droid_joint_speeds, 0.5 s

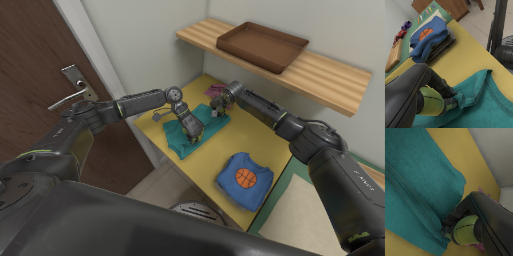R joints 67 7 -80 58 54 -58 -10, 600 0 27, 12 -35 -93, 52 82 -24, 0, tips 14 40 125, 21 50 126, 4 48 126, -12 47 122, -28 49 109. L joints 57 37 -74 85 105 -74 -81, 410 102 31, -4 -6 -100, 48 87 -7, 0, tips 15 -39 126, 22 -52 126, 4 -52 126, -12 -47 122, -28 -49 109. Torso joints 385. Base. Head 14 55. Camera 94 19 603, 55 14 -82, 25 -97 0

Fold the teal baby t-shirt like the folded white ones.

[0.00, 0.00, 0.00, 0.00, 0.00, 0.00, 0.00, 1.00, 0.000, 0.000, 0.000, 0.000, 0.000, 0.000, 0.000, 0.000, 0.000, 0.000, 0.000, 0.000, 0.000, 0.000, 0.000, 0.07, 0.00, -0.03, 0.24, -0.12, 0.04, 0.29, 1.00, 0.000, 0.000, 0.000, 0.000, 0.000, 0.000, 0.000, 0.000, 0.000, 0.000, 0.000, 0.000, 0.000, 0.000, 0.000, 0.000, 0.000, 0.000, 0.000, 0.00, 0.00]
